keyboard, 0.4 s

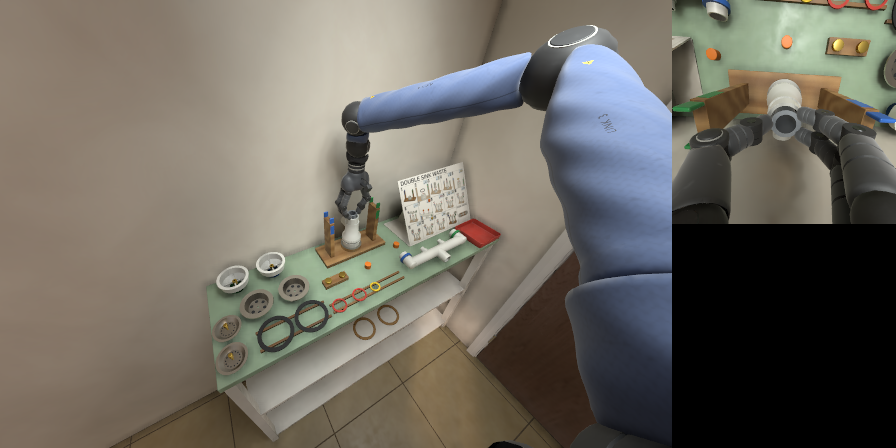R 67 515 733, -2 100 1, -88 -1 -48, 29, tips 0 -26 176, 15 25 178, -15 25 178. Base. Head -8 38. Camera 716, 0 62 78, 100 0 0

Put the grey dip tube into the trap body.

> x2 thumb 0 -13 4 index 0 12 3 middle 0 11 3
